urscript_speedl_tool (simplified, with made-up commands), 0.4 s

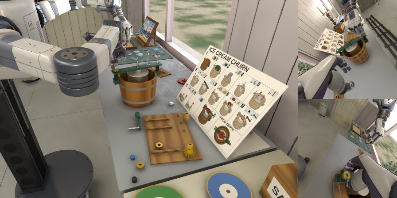R -159 374 862, 0 100 -1, -10 1 100, 16, tips 2 32 122, 25 61 124, 7 66 125, -10 41 58, -22 40 53. L -147 329 1125, 0 100 0, -61 0 79, 35, tips 15 -22 125, 24 -72 126, 6 -71 125, -10 -40 66, -21 -39 60. Base. Camera 1341, 0 53 85, 100 0 0

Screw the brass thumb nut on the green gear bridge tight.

right: speedl(in_tool([0.000, -0.001, 0.002, 0.00, -0.01, -1.33]), a=5)
right: rq_move(194)
right: set_thumb([0.032, 0.002, 0.005])
right: set_index([-0.002, 0.021, 0.003])
right: set_middle([-0.003, -0.010, 0.000])
right: set_ring([0.000, -0.002, 0.020])
right: set_little([0.002, -0.002, 0.015])
left: speedl(in_tool([0.000, 0.000, 0.000, 0.00, 0.00, 0.00]), a=5)
left: rq_move(163)
left: set_thumb([0.000, 0.000, 0.000])
left: set_index([0.000, 0.000, 0.000])
left: set_middle([0.000, 0.000, 0.000])
left: set_ring([0.000, 0.000, 0.000])
left: set_little([0.000, 0.000, 0.000])
set_base([0.000, 0.000, 0.000])
